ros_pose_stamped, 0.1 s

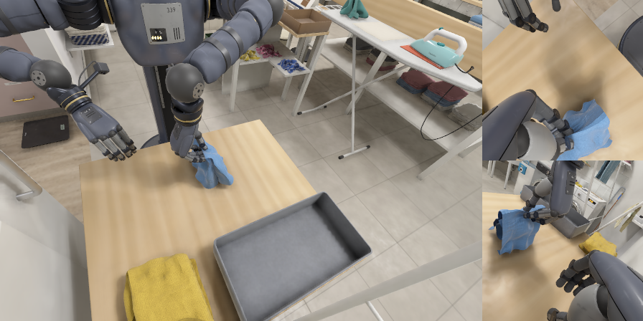R 445 -214 902, 12 24 -96, 91 37 21, 31, tips 15 24 124, 21 69 125, 4 70 125, -13 70 122, -28 72 109. L 535 -30 919, 0 59 -81, -1 81 59, 0, tips 14 -38 125, 21 -52 126, 5 -52 126, -13 -49 123, -28 -49 109. Base. Camera 929 -160 1389, -52 36 -77, 44 89 12
right_pose: {position: {x: 0.4448, y: -0.2140, z: 0.9015}, orientation: {x: -0.544, y: -0.828, z: -0.136, w: 0.016}}
right_gripper: {position: 0.0308}
right_thumb: {thumb_x: 0.0154, thumb_y: 0.0237, thumb_z: 0.1242}
right_index: {index_x: 0.0206, index_y: 0.0693, index_z: 0.1254}
right_middle: {middle_x: 0.0039, middle_y: 0.0698, middle_z: 0.1255}
right_ring: {ring_x: -0.0127, ring_y: 0.0697, ring_z: 0.1217}
right_little: {little_x: -0.0276, little_y: 0.0719, little_z: 0.1094}
left_pose: {position: {x: 0.5347, y: -0.0303, z: 0.9186}, orientation: {x: -0.004, y: 0.950, z: 0.312, w: 0.002}}
left_gripper: {position: 0.0000}
left_thumb: {thumb_x: 0.0145, thumb_y: -0.0382, thumb_z: 0.1254}
left_index: {index_x: 0.0215, index_y: -0.0524, index_z: 0.1262}
left_middle: {middle_x: 0.0053, middle_y: -0.0516, middle_z: 0.1263}
left_ring: {ring_x: -0.0131, ring_y: -0.0485, ring_z: 0.1228}
left_little: {little_x: -0.0280, little_y: -0.0489, little_z: 0.1093}
base: {forward: 0.0000, left: 0.0000, turn_left: 0.000}

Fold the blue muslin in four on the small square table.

right_pose: {position: {x: 0.4447, y: -0.2139, z: 0.9015}, orientation: {x: -0.545, y: -0.827, z: -0.137, w: 0.015}}
right_gripper: {position: 0.0311}
right_thumb: {thumb_x: 0.0153, thumb_y: 0.0238, thumb_z: 0.1242}
right_index: {index_x: 0.0206, index_y: 0.0692, index_z: 0.1255}
right_ring: {ring_x: -0.0126, ring_y: 0.0693, ring_z: 0.1216}
right_little: {little_x: -0.0274, little_y: 0.0715, little_z: 0.1093}
left_pose: {position: {x: 0.5347, y: -0.0551, z: 0.9033}, orientation: {x: -0.001, y: 0.947, z: 0.321, w: 0.003}}
left_thumb: {thumb_x: 0.0209, thumb_y: -0.0826, thumb_z: 0.0997}
left_index: {index_x: 0.0184, index_y: -0.0274, index_z: 0.1133}
left_middle: {middle_x: 0.0050, middle_y: -0.0370, middle_z: 0.1181}
left_ring: {ring_x: -0.0126, ring_y: -0.0465, ring_z: 0.1218}
left_little: {little_x: -0.0278, little_y: -0.0496, little_z: 0.1093}
base: {forward: 0.0002, left: 0.0000, turn_left: 0.000}
